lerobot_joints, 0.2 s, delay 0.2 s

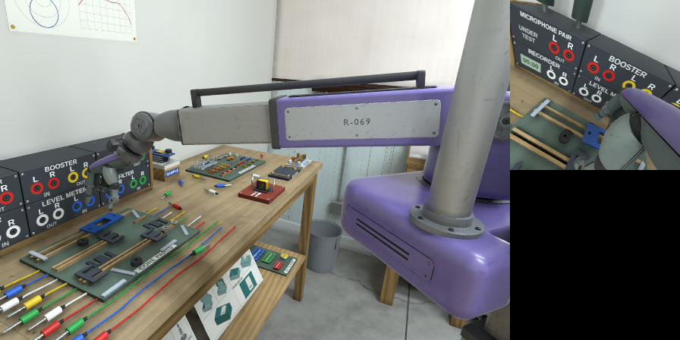R joints -49 82 184 13 -43 7, 511 628 115, -20 21 -96, 74 67 -1, 37, tips 15 9 122, 15 85 123, 6 36 86, -8 31 78, -18 32 70. Torso joints 701. Base. Camera -312 568 466, 87 -37 -32, -38 -92 5
{"j1.pos": -49.4, "j2.pos": 81.7, "j3.pos": 184.1, "j4.pos": 12.7, "j5.pos": -43.4, "j6.pos": 6.6, "grip.pos": 39, "thumb_x.pos": 14.9, "thumb_y.pos": 9.1, "thumb_z.pos": 122.0, "index_x.pos": 15.4, "index_y.pos": 85.3, "index_z.pos": 122.8, "middle_x.pos": 6.3, "middle_y.pos": 36.1, "middle_z.pos": 86.2, "ring_x.pos": -8.5, "ring_y.pos": 31.2, "ring_z.pos": 78.2, "little_x.pos": -18.3, "little_y.pos": 32.2, "little_z.pos": 70.2, "t1.pos": 701.2, "forward.pos": 0.0, "left.pos": 0.0, "turn_left.pos": 0.0}

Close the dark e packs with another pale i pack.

{"j1.pos": -57.1, "j2.pos": 82.2, "j3.pos": 238.6, "j4.pos": 4.5, "j5.pos": -42.8, "j6.pos": 18.0, "grip.pos": 39, "thumb_x.pos": 15.3, "thumb_y.pos": 8.5, "thumb_z.pos": 122.1, "index_x.pos": 15.3, "index_y.pos": 85.4, "index_z.pos": 122.9, "middle_x.pos": 6.0, "middle_y.pos": 35.9, "middle_z.pos": 85.7, "ring_x.pos": -8.8, "ring_y.pos": 31.3, "ring_z.pos": 77.2, "little_x.pos": -17.5, "little_y.pos": 32.5, "little_z.pos": 70.6, "t1.pos": 701.2, "forward.pos": 0.0, "left.pos": 0.1, "turn_left.pos": 0.0}
